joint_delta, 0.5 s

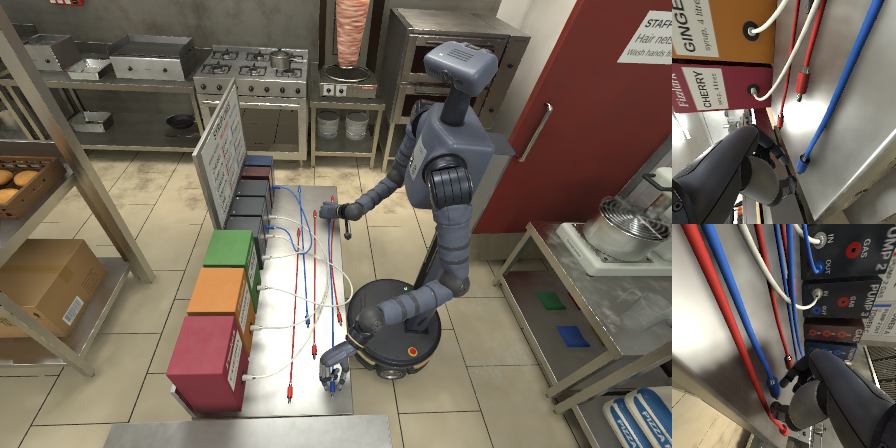R joints 6 10 -53 97 -46 -95 30, 413 -149 15, 3 -73 -68, 100 4 0, 12, tips 15 28 124, 15 65 125, 6 44 74, -10 40 66, -21 39 59. L joints -20 12 34 103 -6 -40 -28, 338 601 36, -6 73 -68, -100 -8 0, 9, tips 15 -30 124, 15 -64 126, 7 -44 74, -10 -40 66, -21 -39 59. Torso joints 834. Base. Camera 366 924 1002, 1 -72 -70, -100 -7 6

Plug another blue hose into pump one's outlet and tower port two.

R508456481463480485509500t500500500i500500500m500500500r500500500l500500500 L487507459475449528570499t500500500i500500500m500500500r500500500l500500500 B500500500
